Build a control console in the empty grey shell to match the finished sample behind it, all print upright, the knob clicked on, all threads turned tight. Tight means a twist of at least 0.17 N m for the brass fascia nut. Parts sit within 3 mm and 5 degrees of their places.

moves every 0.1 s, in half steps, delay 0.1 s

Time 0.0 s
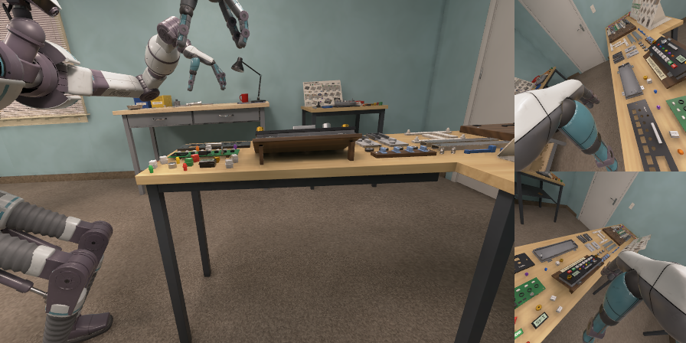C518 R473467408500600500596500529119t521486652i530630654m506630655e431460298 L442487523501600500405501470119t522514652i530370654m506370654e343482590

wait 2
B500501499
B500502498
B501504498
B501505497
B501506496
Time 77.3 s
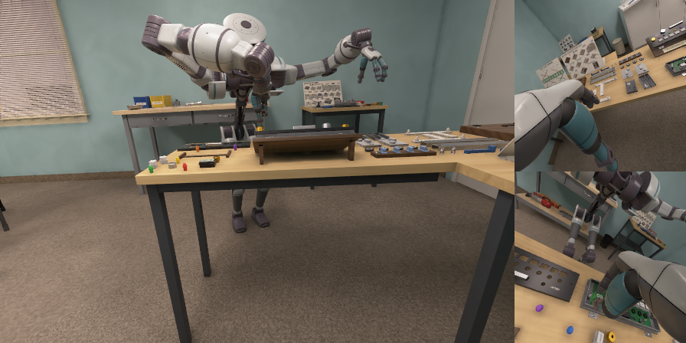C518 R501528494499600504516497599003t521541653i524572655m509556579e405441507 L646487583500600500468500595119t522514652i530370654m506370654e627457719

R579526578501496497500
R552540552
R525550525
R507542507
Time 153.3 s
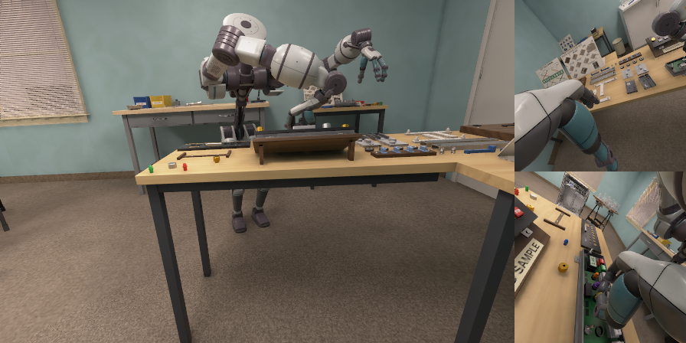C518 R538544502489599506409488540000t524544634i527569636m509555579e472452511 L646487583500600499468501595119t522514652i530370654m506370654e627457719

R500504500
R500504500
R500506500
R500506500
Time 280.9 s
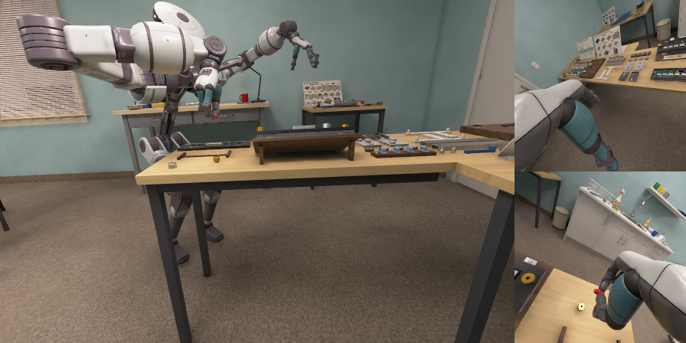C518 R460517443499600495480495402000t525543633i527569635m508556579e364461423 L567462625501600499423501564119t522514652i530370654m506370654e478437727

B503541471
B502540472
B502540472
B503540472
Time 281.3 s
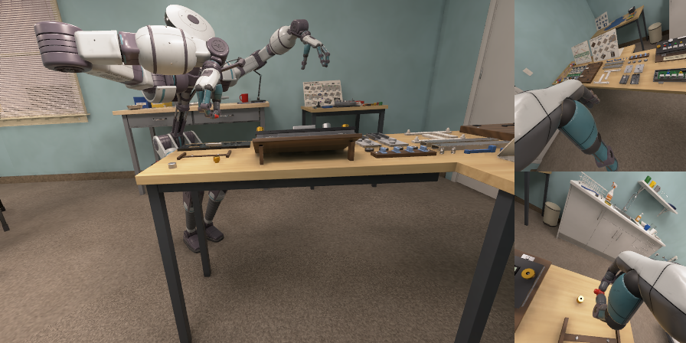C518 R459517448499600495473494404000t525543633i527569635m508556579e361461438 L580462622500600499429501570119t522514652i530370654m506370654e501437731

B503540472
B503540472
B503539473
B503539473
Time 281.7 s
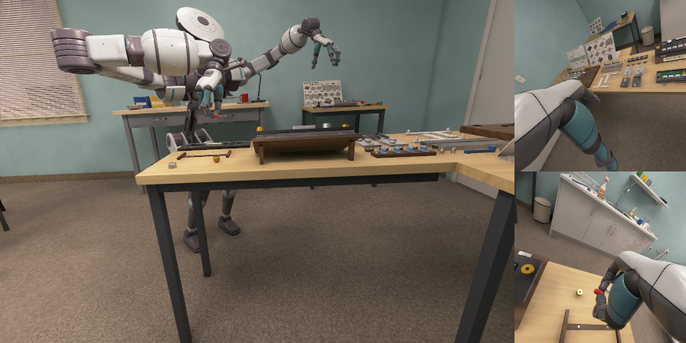C518 R458517454498600495465495407000t525543633i527569635m508556579e360461452 L594462617500600499435501576119t522514652i530370654m506370654e524437732

B503538474
B502537474
B502536474
B502536475
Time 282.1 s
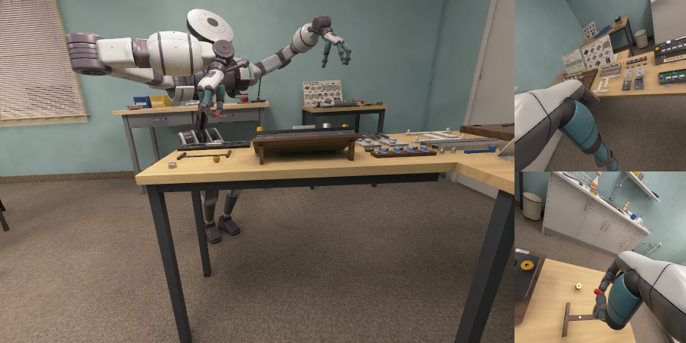C518 R458517461498600495456494410000t525543633i527569635m508556579e360461466 L608462610500600499442501582119t522514652i530370654m506370654e546437731

B503535476
B503534476
B502533477
B502532478
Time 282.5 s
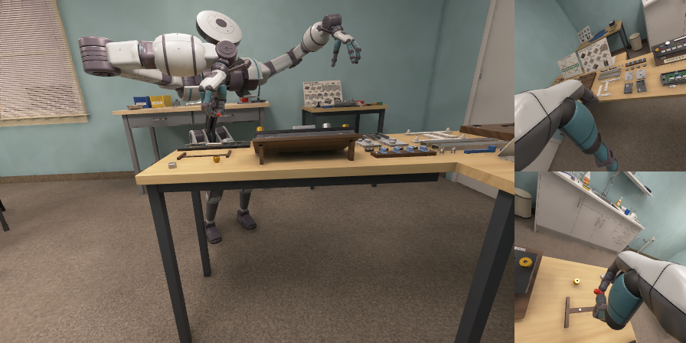C518 R458517466498600495450494414000t525543633i527569635m508556579e361461478 L619462603500600499448501586119t522514652i530370654m506370654e567437729

B502531478
B502530479
B502528480
Rt500504498 B502527481
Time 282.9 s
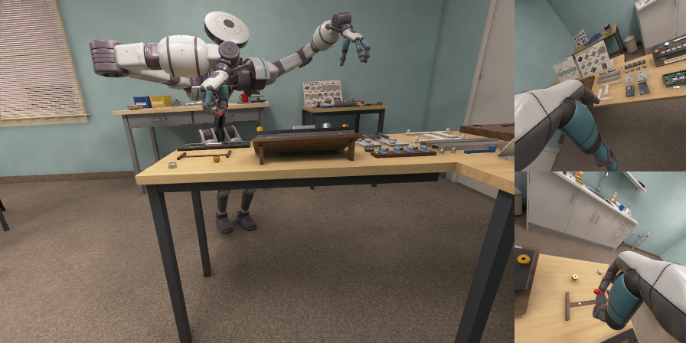C518 R458517470497600495445494417000t525543633i527569635m508556579e362461489 L627462598500600499454501589119t522514652i530370654m506370654e585437726

B501526482
B501524483
B501523484
B501522485
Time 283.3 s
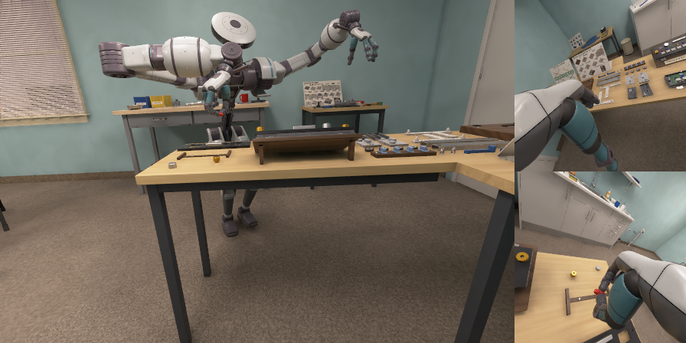C518 R459517474497600495439494421000t524543633i527569635m508556579e364461498 L635462591500600499459501591119t522514652i530370654m506370654e599437722

B501520486
B501518487
B501517488
B501516489
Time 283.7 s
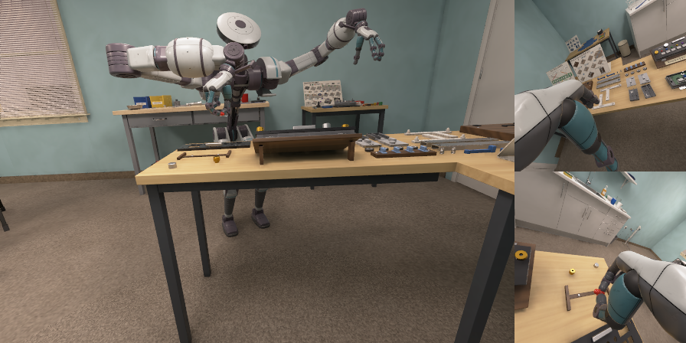C518 R460517477497600496436494423000t524543633i527569636m508556579e366461506 L641462586500600499463501593119t522514652i530370654m506370654e610437719

B501514491
B501512492
B501510493
B500508494
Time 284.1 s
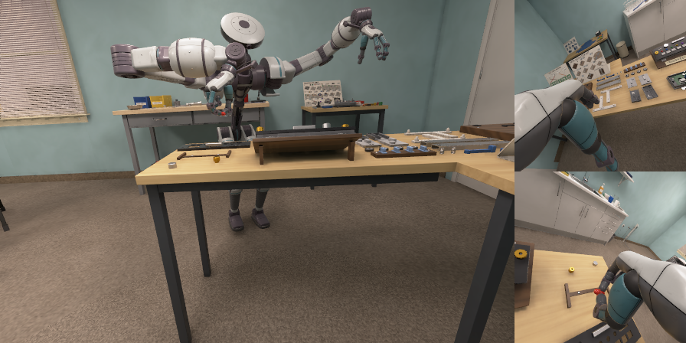C518 R461517479497600496434494425000t524543633i527569636m508556579e367461510 L645462583500600499466501594119t522514652i530370654m506370654e618437716

B500507495
B500505496
B500504497
hold
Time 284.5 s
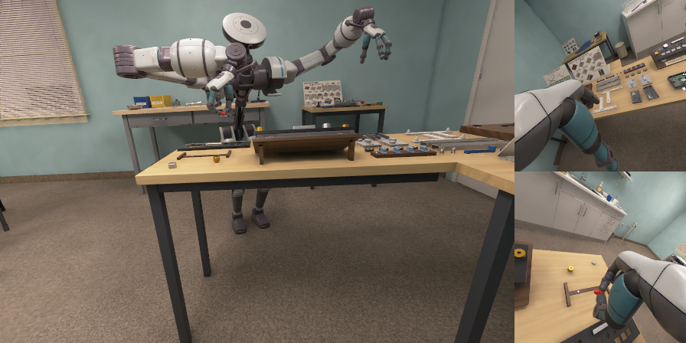C518 R460517480497600496433494426000t524543633i527569636m508556579e368461513 L647462581500600499468501595119t522514652i530370654m506370654e622437715

hold
hold
hold
Li499500500m500502500
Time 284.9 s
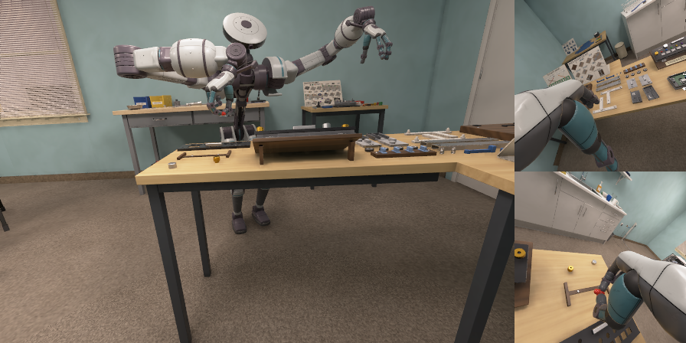C518 R460517480497600496432495426000t524543633i527569636m508556579e368461513 L647462581500600499468501595119t522514652i530370654m506370654e623437715

Li497500500m500524498
Li494500500m500554482
Li493500499m502567454
Lm503549448
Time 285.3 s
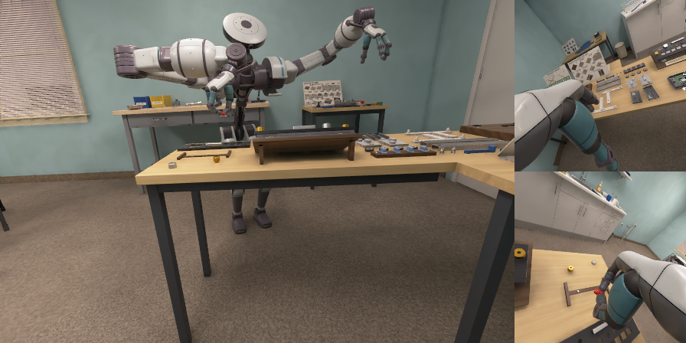C518 R460517480497600496432495426000t524543633i527569636m508556579e368461513 L647462581500600499468501595110t522514652i527370653m506396651e623437715

Lm502522462
hold
Lm500502492
Lm500500494
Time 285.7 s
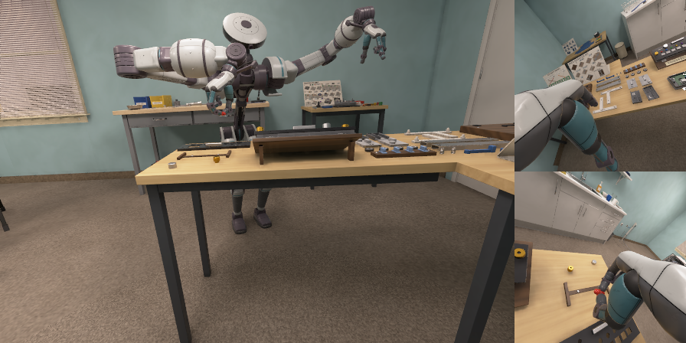C518 R460517480497600496432495426000t524543633i527569636m508556579e368461513 L647462581500600499468501595084t522514652i522374654m508445599e623437715

Le505510497
Le511524495
Le516532492
Le518534491
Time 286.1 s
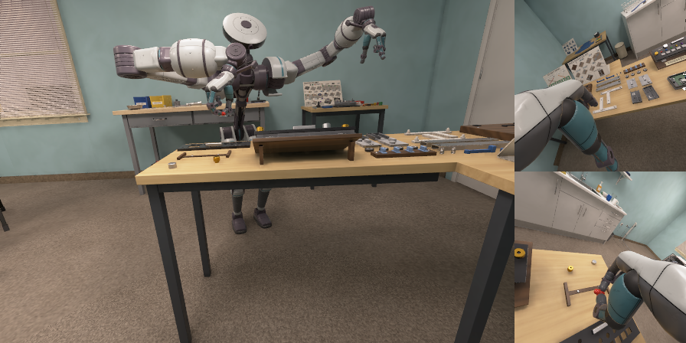C518 R460517480497600496432495426000t524543633i527569636m508556579e368461513 L647462581500600499468501595084t522514652i522374654m508445593e624440714

L499502498t500499500i499502500e517532489
R510500501496500498500e508494497 L490502492500504500500t500496501i500505500e515522486
R523500502492502495500e516484492 L478504481500508500500t500492501i500507500e516516480
R540498503485504491500e526468488 L463508467500514500500t500490501i500506499
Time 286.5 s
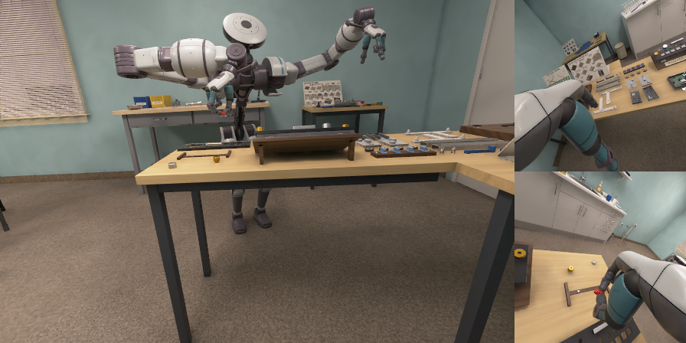C518 R461517480497600495432494427000t524543633i527569636m508556579e369461513 L647462580500600499468501595081t522513652i522378655m508445593e627446712

R554498504479506485500 L447514453501522502500t500489500i500506498
R557498504474506481500e540454489 L438514447501530502500t500489500i500506499
R553502505473506479500e540446492 L432514441500536500500t500489500i500508500
R549496507472508478500e541460491 L432514441500540500500t500489500i500510496
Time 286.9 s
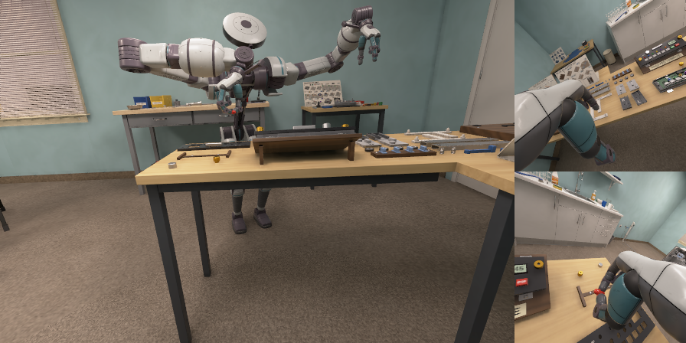C518 R472517480507598480429490430000t524543633i527569636m508556579e376454510 L635464571500600499484501599062t522499653i522388654m508445593e634452703

R546500506472508478500e542474488 L432516441501542502500t500490497i500511490
R544504506473506479500e545472488 L431516439501544502500t501490491i502510486
R543506504475506478500e547472489 L431516439501546502500t502489484i503509485e534596363
R541506505473506477500e548488486 L431514439501548502500t502491483i502509490e522580361
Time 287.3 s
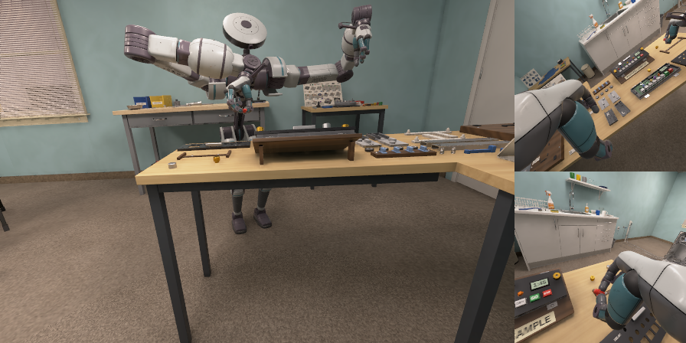C518 R483517481520589458423488437000t524543633i527569636m508556579e386446508 L620467558500600500516500599041t522485650i522403645m508445593e645471679

R538504504473506477500e553492486 L429512440501552502500t501493488i502509495e511560368
R538506504473506477500e560488486 L429514440501554502500t500492495i501510499e502550371
R540506503473506477500e561498485 L429514440502554503500t500491499i501505500e494546369
R541508505473504477500e564502486 L431516439500554504500t500491500i500505500
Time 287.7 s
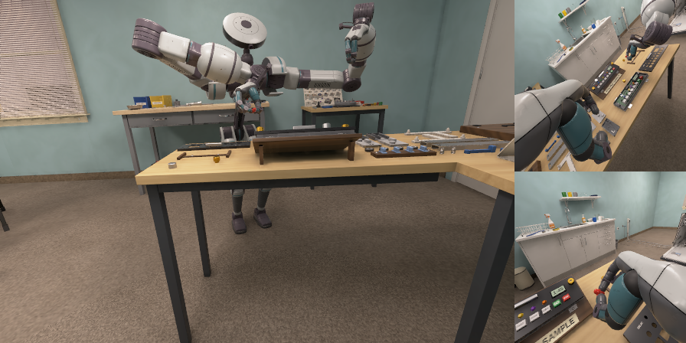C518 R491517481530576443419489443000t524543633i527569636m508556579e397443505 L607470547499600500548500588026t524476634i525413635m508445593e647486650

R540510503473504477500e572498488 L431514439499556503500
R540508503473504477500e579492490 L431514442499558503500t500499500i500502500
R540510503473504477500e585492492 L431514442501558502500t500500499
R542510502475504475500e588496494 L431516439501556502500t500498500e463508384
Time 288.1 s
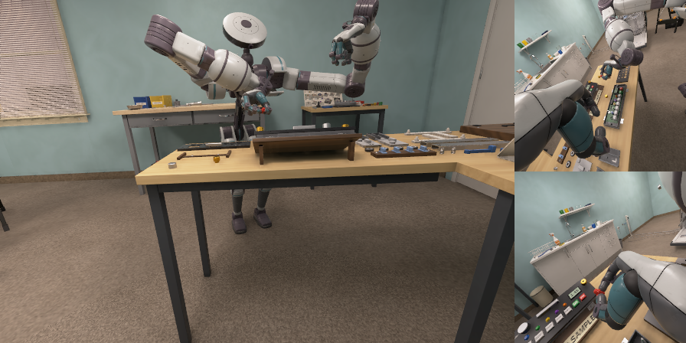C518 R502518481541554426415493448000t524543633i527569636m508556579e413442502 L590473532498600501583501556014t524466634i526419635m508445593e642494622

R544510503475504475500e592500496 L431514439499556503500t500499499i500503499m500500499e465488399
R544512503475504475500e594506500 L431514442499556503500t500501500i500501500m501500500e468470411
R547512503475502475500e599504504 L431512442498556501500t500499500e468454419
R550514504475502475500e617492514 L431514442498554501500i500499500m500500501e461454416
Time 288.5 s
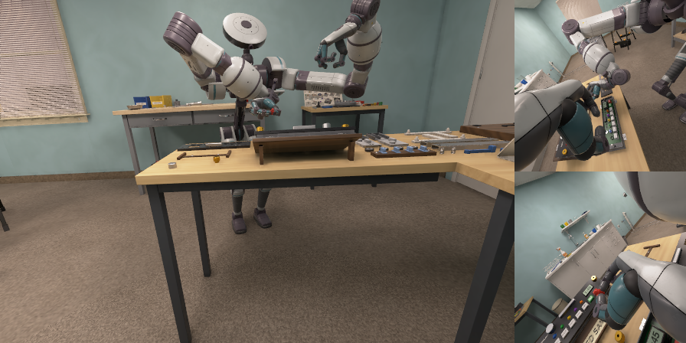C518 R510519481545533417413498451000t524543633i527569636m508556579e432442501 L576476521497600503598502521012t524465633i526420635m508445592e634492599

R553516502475502475500e634480529 L431514442499552503500e458452422
R558514502476502477500e638480539 L432516441499552503500e455440424
R559514500479502478500e630492541 L432514441498550504500e448440421
R548512501485502484500e593500536 L431512442497548502500e439450422
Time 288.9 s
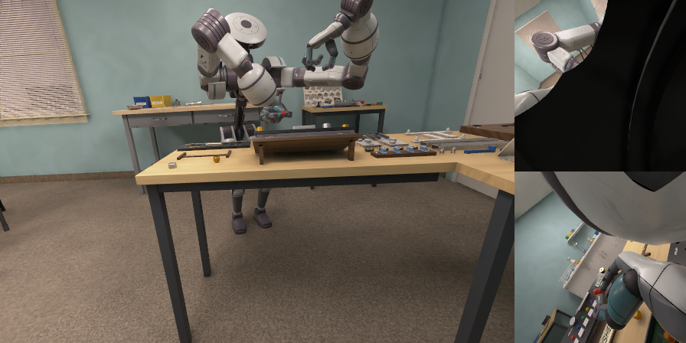C518 R523521481549504413413506452000t524543633i527569636m508556579e460439506 L559480506497600504597504474012t524464633i526420635m508445593e625480581

R533508500492502491500e559504522 L429514440498546501500e433450424
R517504501497500495500e527502509 L428516441498542501500e431438428
R503500501499500498500 L429518443498540501500e425448434
R498500501 L434526444498536501500e422462436
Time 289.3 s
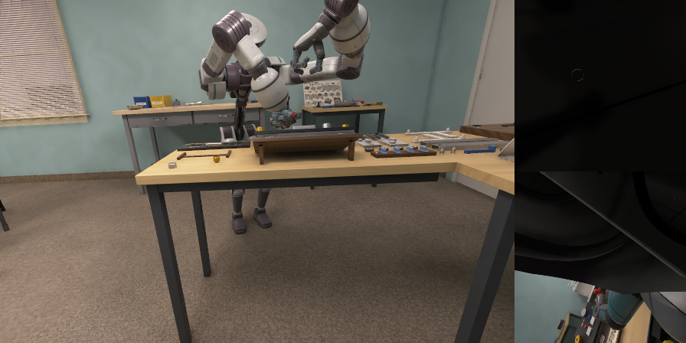C518 R531522481548492412413509452000t524543633i527569636m508556579e475440512 L544483494496600505581506442012t524464633i526419635m508445593e611468564

L439540448497534499500e424474444
L450558458497528499500e439488456
L462570470498522501500e455496469
L479578482498514501500e478514483
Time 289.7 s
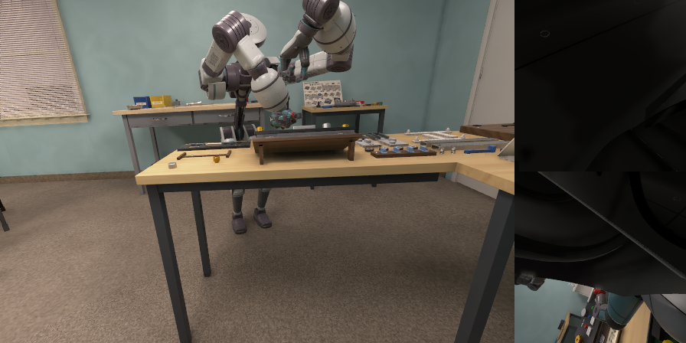C518 R531523481548492412413509452000t524543633i527569636m508556579e475440512 L531492483497600505564506423012t524464633i526419635m508445593e594462551

L490572492e495526496
L499556498
L500530500
L499516503
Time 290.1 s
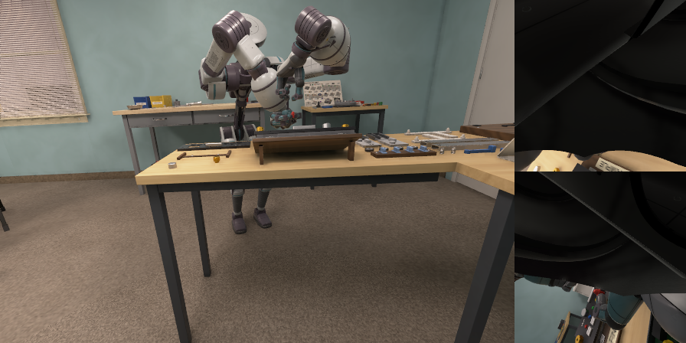C518 R531522481548492412413509452000t524543633i527569636m508556579e475439512 L528506480497600505559506419012t524464633i526419635m508445593e591467549

hold
hold
hold
hold
L505506504
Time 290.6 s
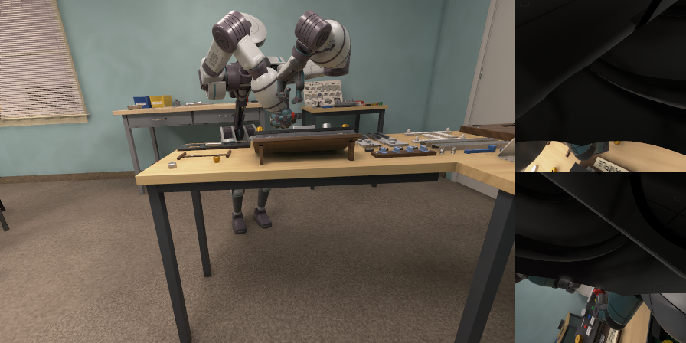C518 R531522481548492412413509452000t524543633i527569636m508556579e475440512 L528508480497600505559506420012t524464633i526419635m508445593e592468549

L508512509
L511518514
L511522514
L512524511
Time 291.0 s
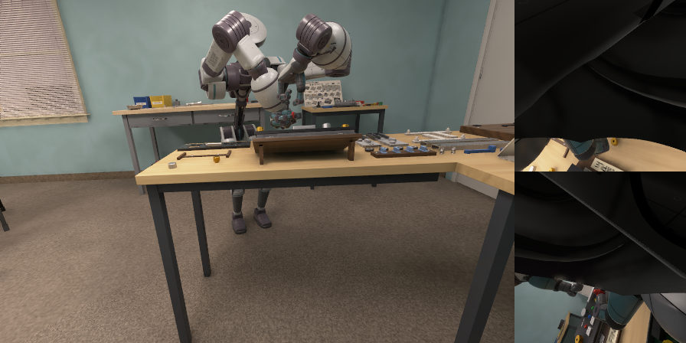C518 R531523481548492412413509452000t524543633i527569636m508556579e475440512 L529511482497600505559506420012t524464633i526419635m508445593e594470551

L508524509500498500500e516508511
L504522507e511504507
L502518503
L500512500
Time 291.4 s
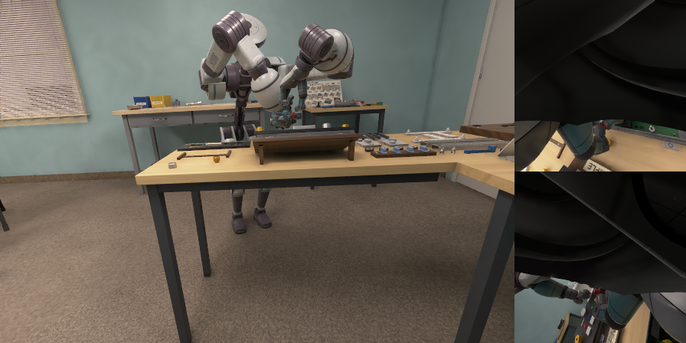C518 R531523481548492412413509452000t524543633i527569636m508556579e475440511 L531516484497600504560505420012t524464633i526419635m508445593e597472553

L500508500
L500504500
hold
hold
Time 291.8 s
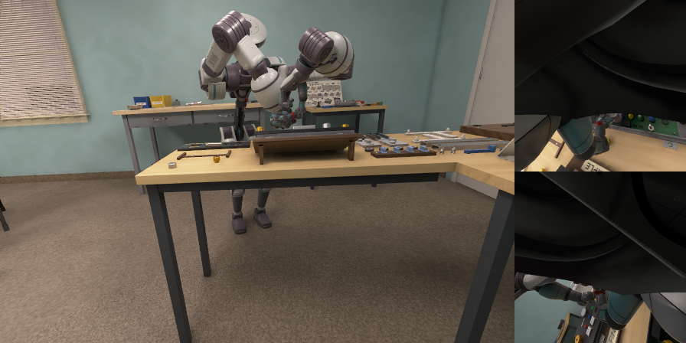C518 R531523481548492412413509452000t524543633i527569636m508556579e475440511 L531518484497600505560506420012t524464633i526419635m508445593e597473553

hold
Lt500497500i500503500
Lt500496500i500505500
Lt500496500
Li501505500
Lt500498500i501505500
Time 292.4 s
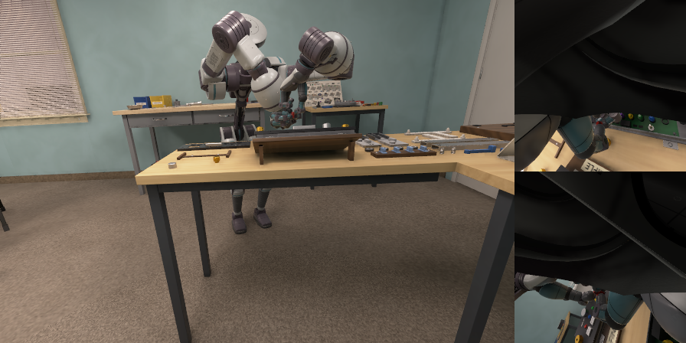C518 R531523481548492412413509452000t524543633i527569636m508556579e475440512 L531518484497600504560506420006t524461633i526423635m508445593e597473553

Lt500498500i501505500
Lt500497500i500505500
Lt500496500i500505500
Lt500496500i500505500
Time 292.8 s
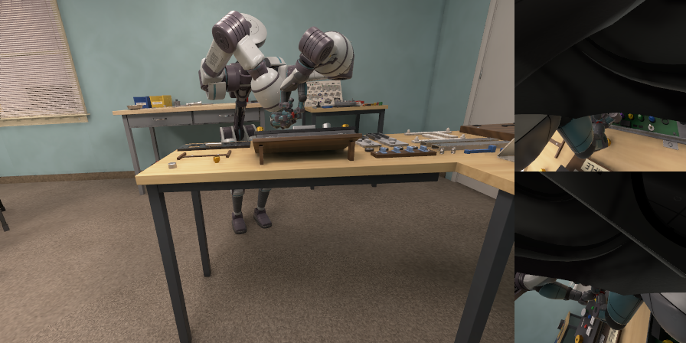C518 R531523481548492412413509452000t524543633i527569636m508556579e475440512 L531518484497600504560506420001t524459633i527429635m508445593e597473553

Lt500496500i501504500
Lt500499499i500502499m500500499
Lt501496497i501504497m500500497
Lt501494496i501506495m500501496
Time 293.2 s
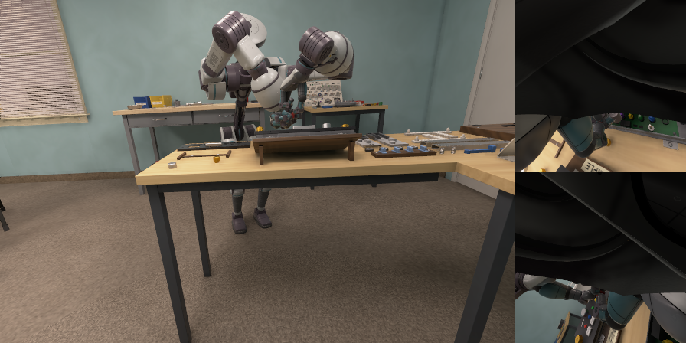C518 R531523481548492412413509452000t524543633i527569636m508556579e475440511 L531518484497600504560506420000t524457634i527431637m508445593e597473553

Lm500500496
Lt500492497i501507496m500500496
Lt500495498i501506498m500500496
Lt500496499i501504499m500500496
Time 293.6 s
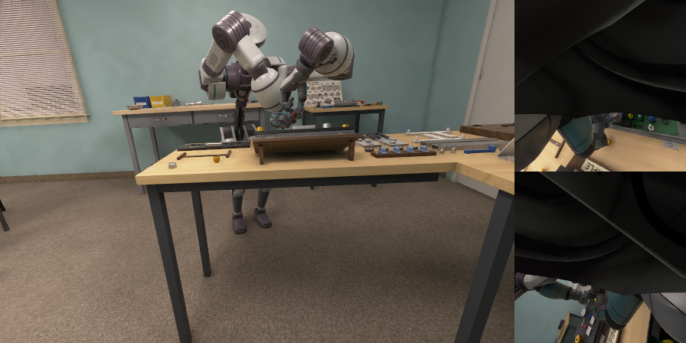C518 R531522481548492412413509452000t524543633i527569636m508556579e475440512 L531518484497600504560506420000t524457633i527431636m508445588e597473553

Li501504498m500500496
Lm500500496
Rt501502499i501498499
Rt500501500i500499500
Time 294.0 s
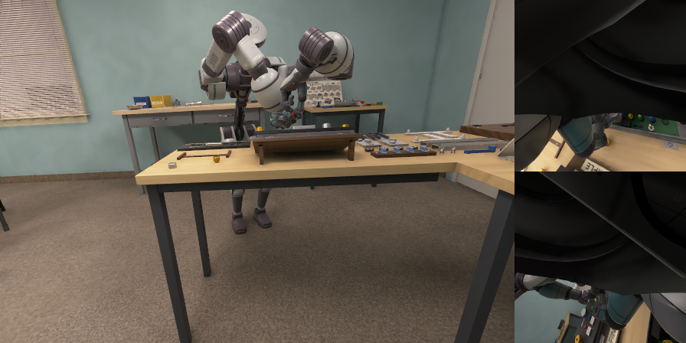C518 R531523481548492412413509452000t524543633i527569636m508556579e475440512 L531518484497600504560506420000t524457634i528432636m509445583e597473553

Rt500499500i500501500
hold
Rt500499500i500501500
Rt500498500i500502500
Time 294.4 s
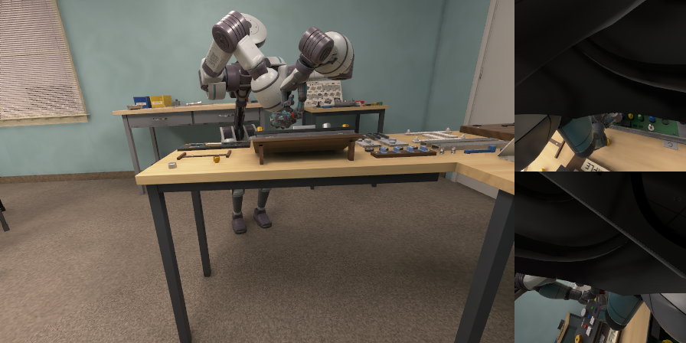C518 R531523481548492412413509452000t524542633i527570636m508556579e475440512 L531518484497600504560506420000t524457634i528432636m509446582e597473553

Rt500494500i499506500m500500501
Rt500491499i498511499m500499506
Rt501494500m500498509
Rt500498500i499505500m500498509
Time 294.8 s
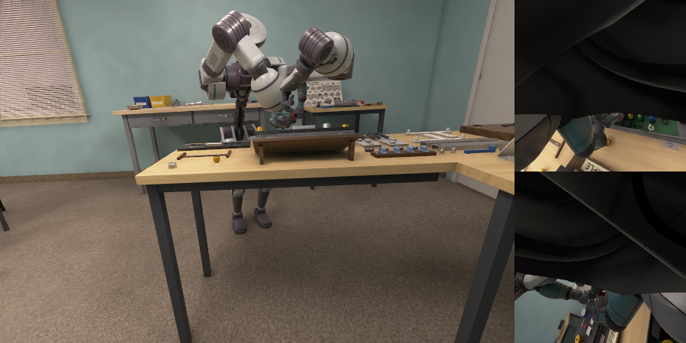C518 R531522481548492412413509452009t524537633i526576636m508555581e475440512 L531518484497600504560506420000t524457634i528432636m509446582e597473553

Rt500502500i500501500m500500507
Rt500502500m500501505
hold
hold
